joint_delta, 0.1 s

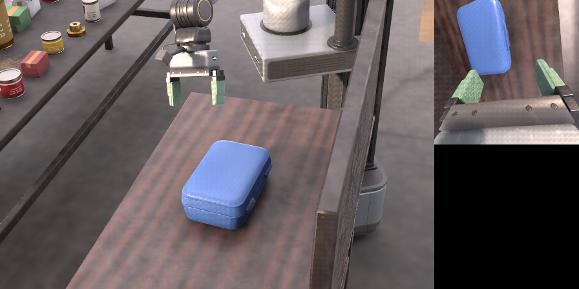R joints -53 44 65 17 47 -11, 419 546 184, 8 46 -88, 82 -53 -21, 94. Torso joints 366. Camera 569 1727 923, -13 -80 -59, -98 19 -4

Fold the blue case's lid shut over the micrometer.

R500497500499504501499
